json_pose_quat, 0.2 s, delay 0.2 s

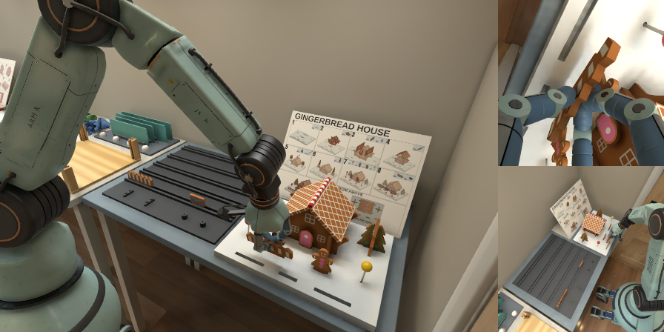R 214 -410 94, 25 -3 -97, 96 -13 25, 3, tips 0 -13 146, 5 5 143, -6 5 143. Base. Camera -267 -554 573, 81 33 -49, 39 -92 1
{"arm": {"position": [0.214, -0.410, 0.094], "rotation": [0.094, 0.746, 0.654, 0.087], "gripper": 0.003, "thumb": [0.000, -0.013, 0.146], "index": [0.005, 0.005, 0.143], "middle": [-0.006, 0.005, 0.143]}, "base": [0.000, 0.000, 0.000]}

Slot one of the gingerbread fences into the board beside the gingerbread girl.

{"arm": {"position": [0.191, -0.510, 0.084], "rotation": [0.114, 0.745, 0.649, 0.102], "gripper": 0.000, "thumb": [0.000, 0.002, 0.138], "index": [-0.007, -0.004, 0.134], "middle": [0.006, -0.004, 0.134]}}
